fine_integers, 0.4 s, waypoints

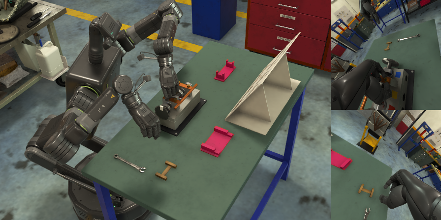R 424 -368 1052, 0 0 -100, 87 -49 0, 10, tips 15 29 125, 15 65 126, 6 44 74, -10 40 66, -21 39 59. L 402 -63 974, 0 0 -100, -37 93 0, 6, tips 18 -32 107, 18 -62 108, 6 -44 74, -10 -40 66, -22 -39 59. Camera 797 -1372 2119, -22 71 -67, 97 23 -7
42388,-36803,105160,-27109,-15825,4,1029,1522,2917,12451,1489,6514,12556,633,4376,7379,-976,4021,6575,-2142,3932,5932,40164,-6337,97378,-5861,30857,34,620,1768,-3183,10652,1823,-6222,10754,627,-4385,7409,-991,-3996,6585,-2167,-3916,5943

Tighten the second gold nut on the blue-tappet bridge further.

42406,-36729,105163,-27105,-15834,7,1027,1537,2837,12447,1472,6491,12549,625,4387,7400,-982,4028,6533,-2087,3955,5852,40155,-6285,97386,-5871,30851,35,0,1763,-3678,10468,1918,-5381,10617,625,-4402,7419,-989,-3986,6560,-2149,-3918,5913
